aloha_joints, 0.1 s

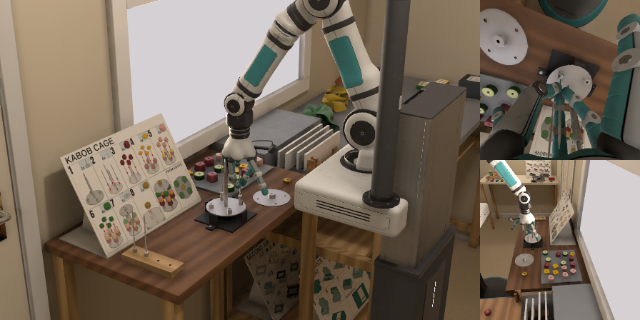R joints -6 17 132 0 32 -49, 442 43 973, 0 0 -100, 57 82 0, 2, tips 0 -8 147, 108 -35 133, 6 7 147, -6 6 148, -107 -35 134. Torso joints 754. Base. Camera -640 1687 1918, 50 -76 -41, -84 -55 0
[-0.111, 0.289, 2.299, -0.003, 0.555, -0.847, 0.01, 0.000, -0.008, 0.147, 0.108, -0.035, 0.133, 0.006, 0.007, 0.147, -0.006, 0.006, 0.148, -0.107, -0.035, 0.134, 0.754, 0.000, 0.000, 0.000]

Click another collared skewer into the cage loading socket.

[-0.091, 0.275, 2.317, 0.058, 0.531, -0.928, 0.03, 0.000, -0.010, 0.147, 0.108, -0.034, 0.133, 0.007, 0.008, 0.147, -0.007, 0.007, 0.148, -0.108, -0.035, 0.135, 0.754, 0.000, 0.000, 0.000]
